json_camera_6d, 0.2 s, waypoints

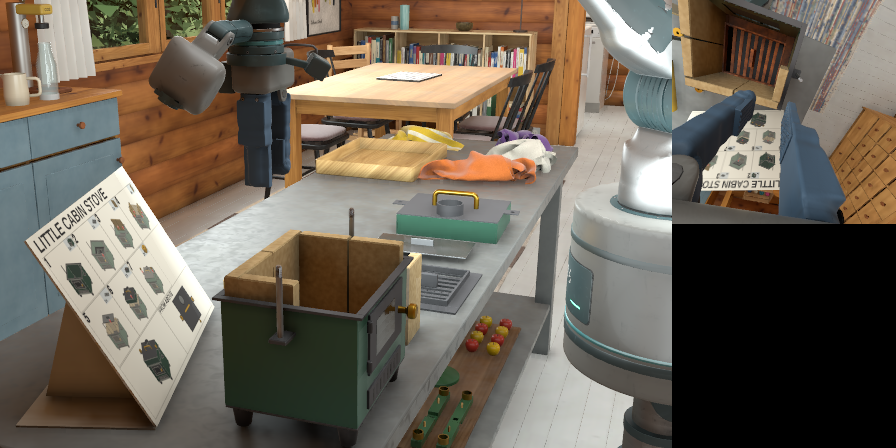R -91 -58 1017, 0 96 29, -35 27 -90, 36. Base. Camera 590, 0 -96 -29
{"arm": {"position": [-0.091, -0.058, 1.017], "rotation": [0.938, 0.098, -0.332, -0.346, 0.273, -0.898], "gripper": 0.036}, "base": [0.000, 0.000, 0.000]}

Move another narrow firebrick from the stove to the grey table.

{"arm": {"position": [-0.090, -0.058, 1.017], "rotation": [0.938, 0.101, -0.331, -0.346, 0.269, -0.899], "gripper": 0.036}, "base": [0.000, 0.000, 0.000]}
